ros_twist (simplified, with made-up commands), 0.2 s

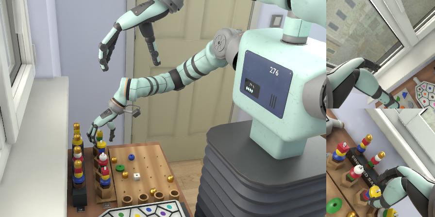R 464 -289 123, 0 0 -100, 100 6 0, 44, tips 13 11 105, 20 67 105, 5 68 106. L 482 83 530, 0 0 -100, -100 0 0, 81, tips 13 10 103, 18 -89 104, 3 -90 105. Base. Camera 637 590 705, -36 -82 -45, -93 37 8

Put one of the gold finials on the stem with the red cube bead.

right_twist: {linear: {x: -0.091, y: 0.135, z: 0.009}, angular: {x: 0.01, y: 0.00, z: -0.07}}
right_gripper: {position: 0.044}
right_thumb: {thumb_x: 0.000, thumb_y: 0.000, thumb_z: 0.000}
right_index: {index_x: 0.000, index_y: 0.000, index_z: 0.000}
right_middle: {middle_x: 0.000, middle_y: 0.000, middle_z: 0.000}
left_twist: {linear: {x: 0.000, y: 0.000, z: 0.000}, angular: {x: 0.00, y: 0.00, z: 0.00}}
left_gripper: {position: 0.081}
left_thumb: {thumb_x: 0.000, thumb_y: 0.000, thumb_z: 0.000}
left_index: {index_x: 0.000, index_y: 0.000, index_z: 0.000}
left_middle: {middle_x: 0.000, middle_y: 0.000, middle_z: 0.000}
cmd_vel: {linear: {x: 0.000, y: 0.000}, angular: {z: 0.00}}
